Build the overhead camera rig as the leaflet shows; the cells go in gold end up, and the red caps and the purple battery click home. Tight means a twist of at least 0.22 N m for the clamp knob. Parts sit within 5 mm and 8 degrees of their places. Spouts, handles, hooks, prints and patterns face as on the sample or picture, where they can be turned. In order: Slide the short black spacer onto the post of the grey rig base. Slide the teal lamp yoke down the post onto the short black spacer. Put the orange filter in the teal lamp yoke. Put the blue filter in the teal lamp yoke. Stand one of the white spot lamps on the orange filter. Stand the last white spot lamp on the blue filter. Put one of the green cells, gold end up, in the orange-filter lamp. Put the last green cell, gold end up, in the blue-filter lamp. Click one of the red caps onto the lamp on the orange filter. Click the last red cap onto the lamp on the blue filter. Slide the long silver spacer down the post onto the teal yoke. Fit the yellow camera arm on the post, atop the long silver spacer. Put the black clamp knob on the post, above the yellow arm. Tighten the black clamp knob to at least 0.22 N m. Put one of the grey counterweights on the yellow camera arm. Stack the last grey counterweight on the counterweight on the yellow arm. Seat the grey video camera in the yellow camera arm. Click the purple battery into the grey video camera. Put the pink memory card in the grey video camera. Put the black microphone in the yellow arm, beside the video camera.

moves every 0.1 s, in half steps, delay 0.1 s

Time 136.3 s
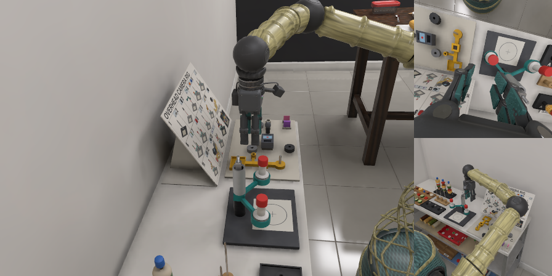C533 R524631458498600499477499403045e583582566

R538564582500494497500
R537566581500496497500
R533572573501496498500
R526578558501496498500
R517582538501496498500
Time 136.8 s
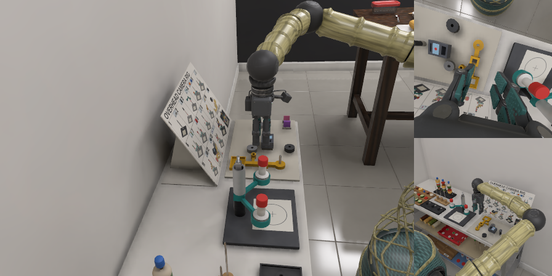C533 R533650479499600499481499402045e590591586

R509576522
R506554509
R503530502
R500512500
hold
